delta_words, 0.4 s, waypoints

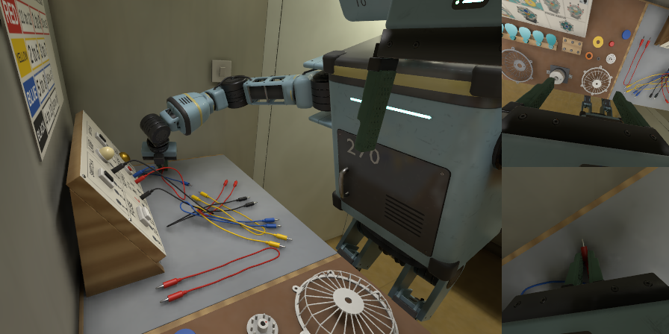R -298 425 903, -9 86 50, 98 0 18, 11. L 148 71 194, 0 100 0, -48 0 88, 110. Base. Camera 441, 3 41 91, 100 -7 0

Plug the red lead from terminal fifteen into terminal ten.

R left 1 up 11 tipaway 0 close 11 L left 1 away 1 B500500500
